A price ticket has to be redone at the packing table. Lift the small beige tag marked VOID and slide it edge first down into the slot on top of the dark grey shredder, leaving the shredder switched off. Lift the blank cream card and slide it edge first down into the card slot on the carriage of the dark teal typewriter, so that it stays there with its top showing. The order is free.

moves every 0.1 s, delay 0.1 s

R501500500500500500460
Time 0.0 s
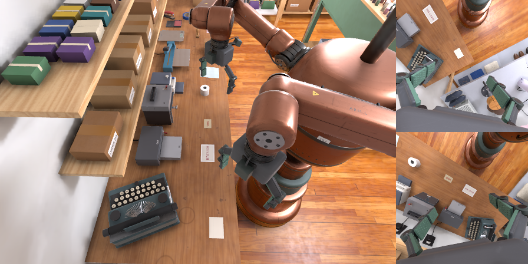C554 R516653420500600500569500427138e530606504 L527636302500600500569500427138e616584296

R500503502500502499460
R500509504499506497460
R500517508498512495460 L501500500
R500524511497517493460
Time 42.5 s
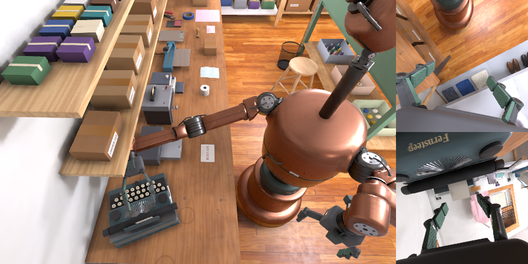C554 R439712316533523408594502534085e493721414 L600702282500600500569500427138e680664254

R523495542
R520496532
R512497519
R506499509
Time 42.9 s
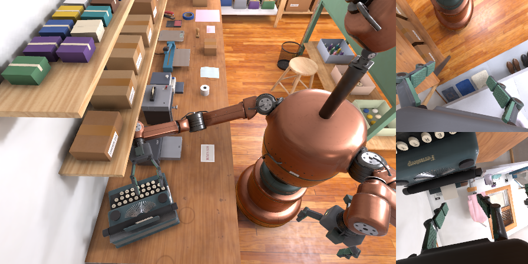C554 R447711331532523408594502534085e494731430 L600702282500600500569500427138e680664254

hold
hold
hold
hold
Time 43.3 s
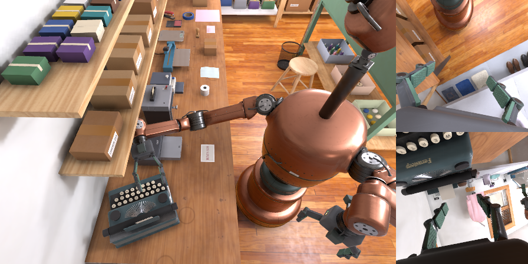C554 R448711333533523408594502535085e495732432 L600702282500600500569500427138e680664254

hold
hold
hold
hold
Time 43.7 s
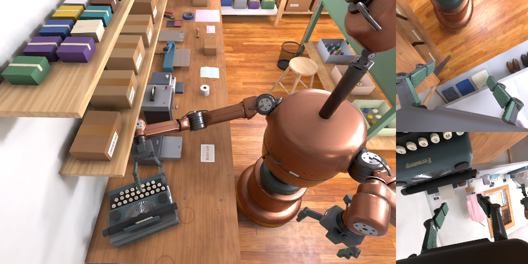C554 R448711333534523409594502535085e495732432 L600702282500600500569500427138e680664254

hold
hold
hold
hold
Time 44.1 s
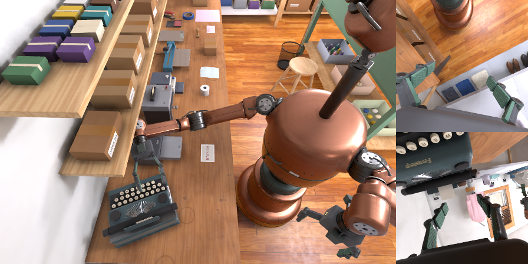C554 R448711333534523409594502535085e495732432 L600702282500600500569500427138e680664254

done
